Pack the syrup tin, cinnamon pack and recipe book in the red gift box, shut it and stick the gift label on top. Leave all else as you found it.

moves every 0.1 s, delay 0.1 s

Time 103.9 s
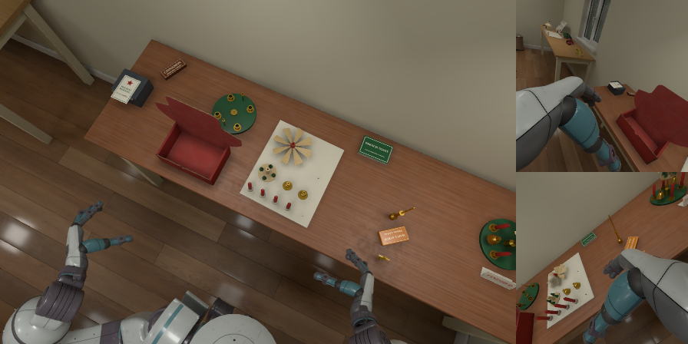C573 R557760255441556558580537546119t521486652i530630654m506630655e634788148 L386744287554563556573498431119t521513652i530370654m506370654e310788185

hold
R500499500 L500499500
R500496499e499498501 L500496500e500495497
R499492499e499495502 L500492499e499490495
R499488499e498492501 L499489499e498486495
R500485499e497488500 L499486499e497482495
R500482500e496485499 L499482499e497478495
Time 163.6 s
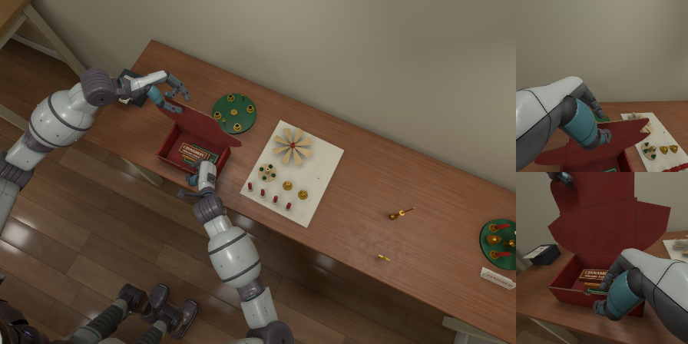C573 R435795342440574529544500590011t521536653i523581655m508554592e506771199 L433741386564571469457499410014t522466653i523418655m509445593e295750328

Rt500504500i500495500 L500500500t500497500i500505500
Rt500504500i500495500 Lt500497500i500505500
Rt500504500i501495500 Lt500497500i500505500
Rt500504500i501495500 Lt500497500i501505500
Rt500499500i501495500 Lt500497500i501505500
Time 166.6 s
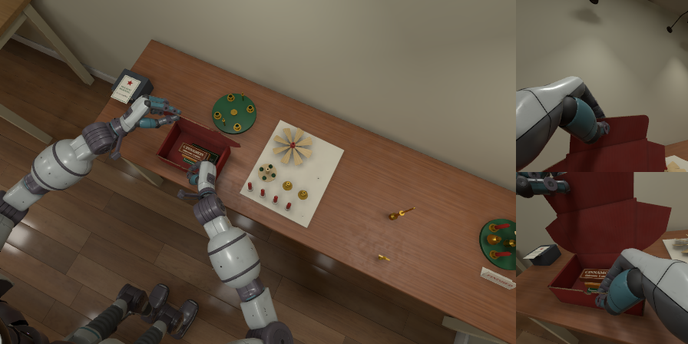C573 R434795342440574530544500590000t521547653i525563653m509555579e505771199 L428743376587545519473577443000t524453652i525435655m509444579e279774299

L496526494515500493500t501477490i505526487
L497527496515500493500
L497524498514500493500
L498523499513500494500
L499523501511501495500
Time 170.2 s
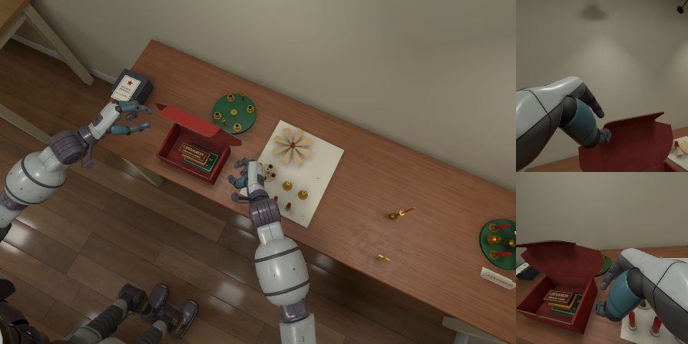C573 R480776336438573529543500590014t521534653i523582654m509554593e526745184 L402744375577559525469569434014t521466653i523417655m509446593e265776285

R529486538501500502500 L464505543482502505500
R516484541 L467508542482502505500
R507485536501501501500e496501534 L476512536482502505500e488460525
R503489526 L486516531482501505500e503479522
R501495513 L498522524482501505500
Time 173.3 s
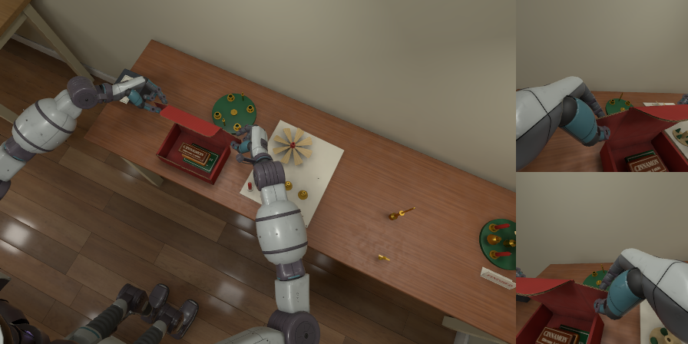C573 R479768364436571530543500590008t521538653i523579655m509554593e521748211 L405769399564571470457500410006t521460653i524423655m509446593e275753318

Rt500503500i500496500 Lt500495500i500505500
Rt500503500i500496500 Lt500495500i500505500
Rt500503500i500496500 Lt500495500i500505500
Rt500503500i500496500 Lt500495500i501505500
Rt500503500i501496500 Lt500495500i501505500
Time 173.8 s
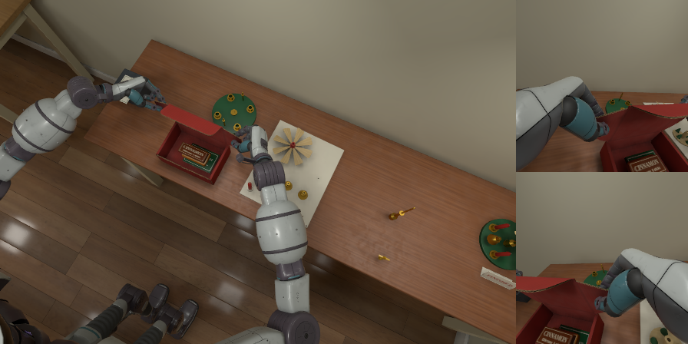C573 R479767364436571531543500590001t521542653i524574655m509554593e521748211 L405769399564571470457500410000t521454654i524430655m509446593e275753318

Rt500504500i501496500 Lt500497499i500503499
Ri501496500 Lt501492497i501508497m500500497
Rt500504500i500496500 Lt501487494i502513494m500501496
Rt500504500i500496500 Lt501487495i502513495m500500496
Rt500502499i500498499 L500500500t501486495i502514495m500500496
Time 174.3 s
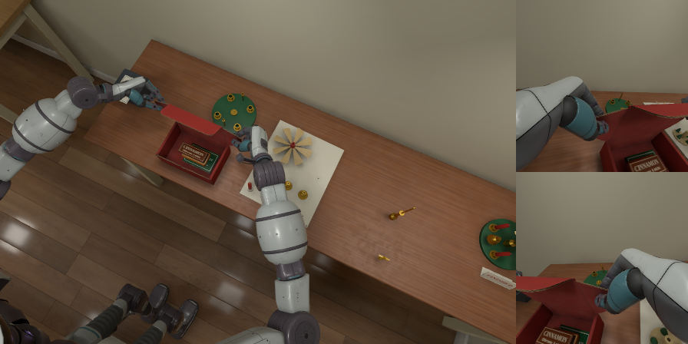C573 R479768364436571531543500590000t522547653i525568655m509554593e521748211 L405769399564571470457500410000t522451653i525433655m509446590e275753318

Rt500507497i501493497m500500497 Lm500500496
Rt501512495i502488495m500499496 Lm500500496
R500500500500501500500t501512496i502488495 L500500500500499500500m500500496
R499500498500508500500t501512496m500500496 L499500498500493500500
R498500496500515500500i502488496m500500496 L498500495500485500500m500500496
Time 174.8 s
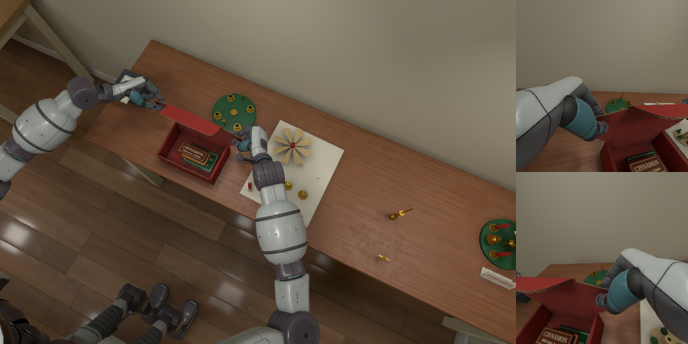C573 R479768364436571531544500590000t522548652i525566654m509553589e521748211 L405769400564571471459500409000t522451653i525433655m509446583e275753318

R497499494500518500500m500500496 L497500492500482499500
R496499493500519500500m500500496e491516492 L497500492500481499500
R495500493500520500500e488519495 L498500491500481500500t502487496m500499498e498514486
R494500493500520499500m500500496 L499500490500481500500e503517486
R491501491500519499500 L499501488500481500500e508522485
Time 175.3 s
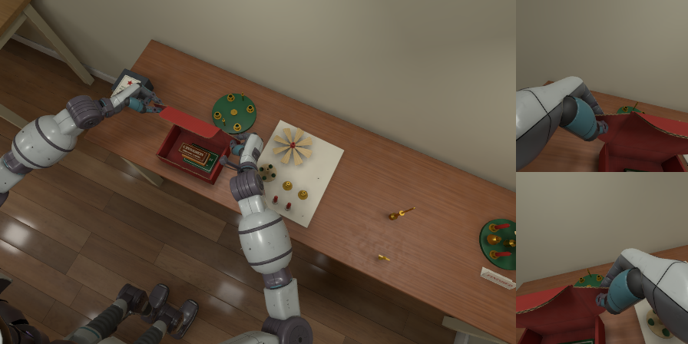C573 R478767362450570551571500570000t521549652i525566655m509554583e517755207 L404769397570571494491500400000t521450653i525433655m509445579e271758311

R489500491500519500500m500501497 L500500486500481500500e513524485
R487500491500518500500 L502500484500482500500e517525486
R485500493500517500500 L504500483499483500500e520524488
R482501495500516500500t504510497i502487495m500501499 L507501483499484500500e524523490
R479501496500515500500 L510501483500485501500t505490497
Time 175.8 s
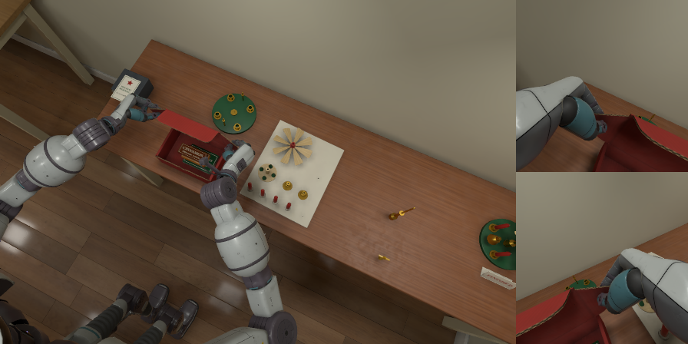C573 R474767357469570564590500543000t518552651i525568655m509555579e508767209 L404769391569570517524500403000t519448652i524431655m509445579e276770303

R478501498499513500500t507506499 L513501483500487501500
R478501500499512500500 L514501484499489500500
R479501503499510499500 L515501486499490500500
R481502504499509499500 L515502488500491501500
R484501505500507500500 L515501490500493501500
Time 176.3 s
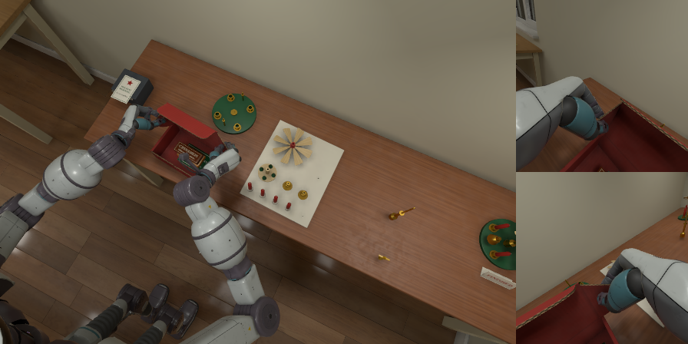C573 R466767356485570570598500521000t519552651i524569655m509556578e496775218 L408768385563570533546500411000t523450653i524429656m509445579e290779299

R485501506500505500500e486504517 L515502492499496500500e520506501
R488502506 L513502494e512502502
R491502505 L509503495499501500500t499490496e505501501
R492504500502499499500t501510496 L505505493501502499500
R491507495504499498500 L503508489504502498500
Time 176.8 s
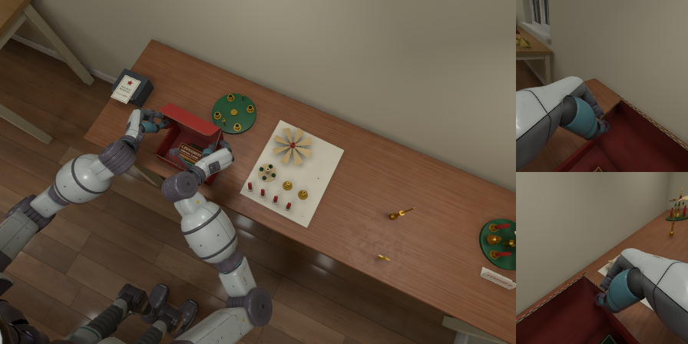C573 R462767358491570571599499513000t523549653i524570655m509556578e490777224 L411768382560570539553501415000t524450653i524427656m509445579e298782299

R490510491506498497500 L500510486506503497500
R490513489508498496500 L499513485508503496500t498490497i504521493
R490516488510498496500 L498516484509503495500
R490520487510498495500e500509470 L497519483510503494500e477509471
R492522487511498495500e501508469 L497521485510503494500e477508470
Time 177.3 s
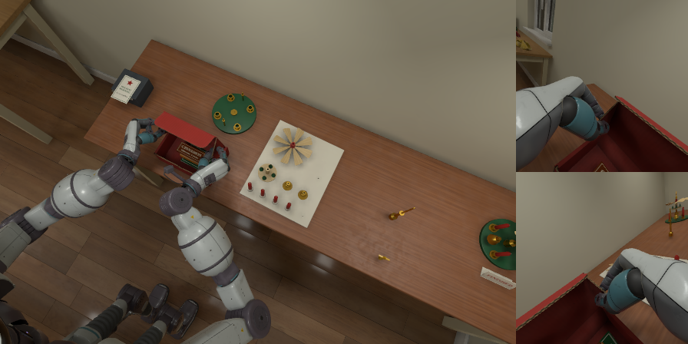C573 R459770352496558581599490512000t524548652i524570655m509556578e489782214 L408772377564559548553511416000t523451653i525427656m509445579e290787289

R493524488511498495500t499510497e499508469 L497523487510502495500e480508470
R493526490510498495500e496509472 L498524488511502495500e484508469
R493528491510499495500t497511496e494509474 L499527488510502495500t499487495i502520493e487508469
R493529492510499495500e493509477 L499528489510502495500e491509469
R493527493510498495500 L499527491510502496500e494509472
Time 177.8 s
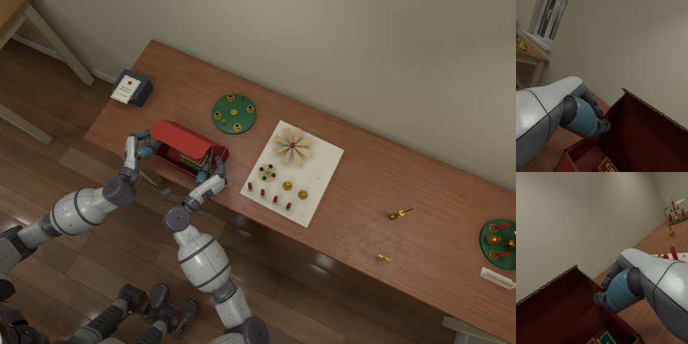C573 R457779346501540591597478509000t527550652i524570655m509556578e488786200 L406780371570541559555522419000t527448652i524427656m509445579e282791273

R494525495508498496500 L499525493509502496500e498508475
R495523497507499497500 L500523495507501497500e500507479
R495516499504499498500 L501514498505501498500t498494498i502510496
R496513499501499499500 Li502511496
R499502501498499500500 L501498501498500500500t499492497i502512495
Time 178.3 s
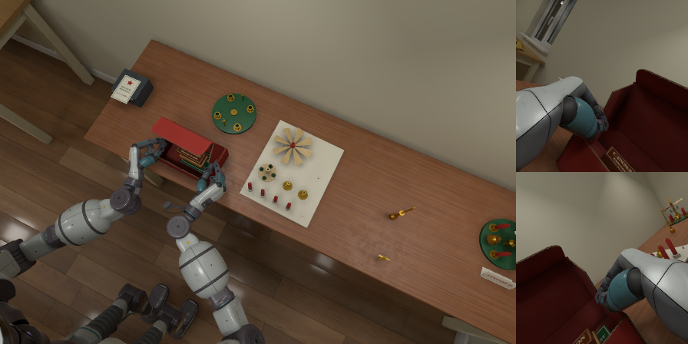C573 R455787344502528596595471507000t524552651i525566654m509556578e485789193 L405789368573529562555530422000t524447652i525433655m509445579e280795262

R501494502496500501500 L500493502496500501500t499491497i502514495
Rt498495502i500501501m500499514 L501495501
Rt498499502i500498501
Lt499493498i502512496m500499498
Rt499500500 Lt499501500i501503499
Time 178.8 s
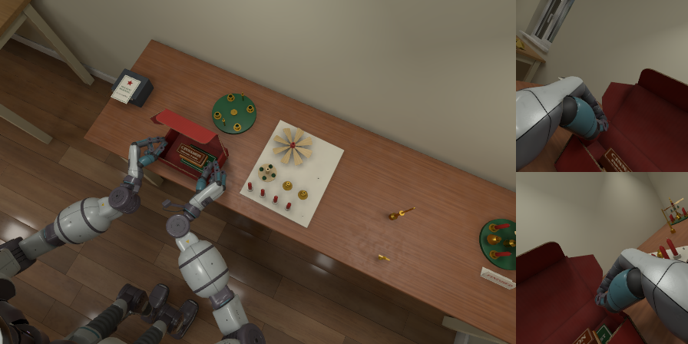C573 R456786345502531595596472508000t522549653i525567656m509554591e485789194 L405787369573532561554528421000t523447652i525433655m509445579e280794263

R500500500t500507497i502491497m500500499 Lt499502500i501502499m500500501
Rt500504498i501494498m500499496 Lm500501505
Lm500501506
Rm500500496 Lt499500500m500501505
R501498497499499500500i500496499 L497498499499501501500t499500500
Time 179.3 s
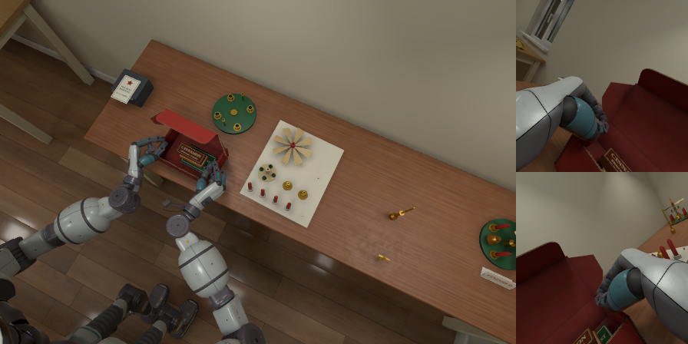C573 R456786345502531595596472508000t522549653i525565655m509554589e485789194 L405787369573532561554528421000t523450652i525432655m509445582e280794263

R503492487495497501500t500497500i500503500m500500501 L488492495495503503500t499505500i499496500m500501504
R506486479490494503500t499489501i498516502m500500504 L479485493492506506500t499513501i498488501m500500507
R510481476486492504500t499485500i499511499m500500506e536474483 L476481494489508508500t499516501i498485501m500500507e455465529
R514479480485491504500i498513499e542467488 L477480499487509509500m500500506e455456539
R519479488484491504500t500494500e543462494 L480480509486509509500i499495500m500500503e461451545
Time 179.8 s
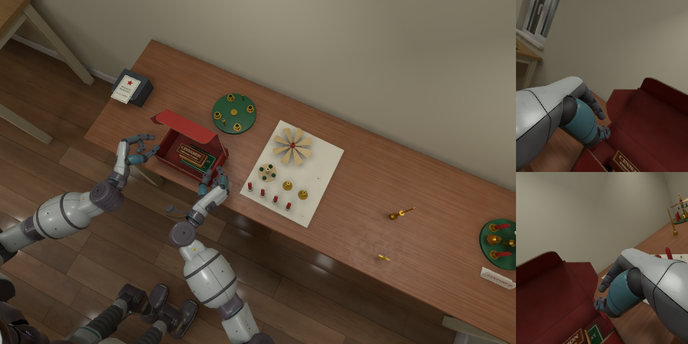C573 R458780336492545589595478520007t521537653i524576655m509554592e494783188 L397781366574545550545522414010t521464653i523420656m509446591e268786270

R524479497484490504500e542460501 L484480519486509510500
R528479507484490504500e540458509 L489479529487509510500
R529481513485491504500e534459514 L494481534488509509500
R526482515488493504500e526466514 L497484532490507507500
R519488512491495503500e517475511 L498489523493505505500t500499500
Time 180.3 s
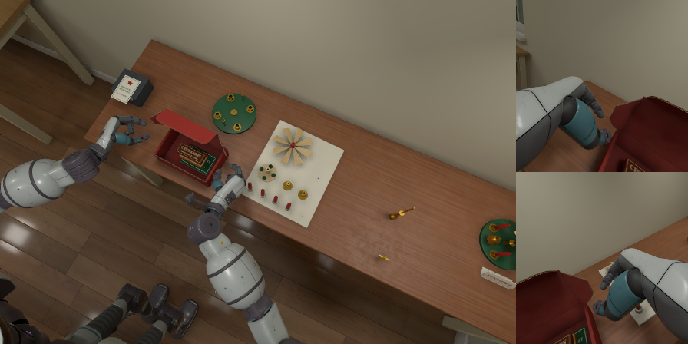C573 R471771337475565572592492539014t521534653i523582655m509554593e514763189 L390772378571565527530507405015t521467653i523417656m509446593e255761294

R510494507495497501500e509487507 L498494511
L499496504
R500500499
L500499500500500500500
hold
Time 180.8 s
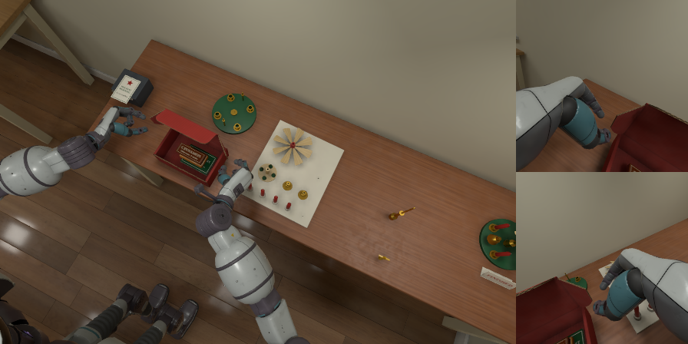C573 R474768339471569567590497542014t521534653i523582655m509554593e519756192 L390770382570568522526504404014t521466653i523417656m509446593e255755300

hold
R496500508 L508500503
R493499516500501500500 L516500506500499500500
R491500521 L521501508
R491500522500501500500 L521501509500499500500
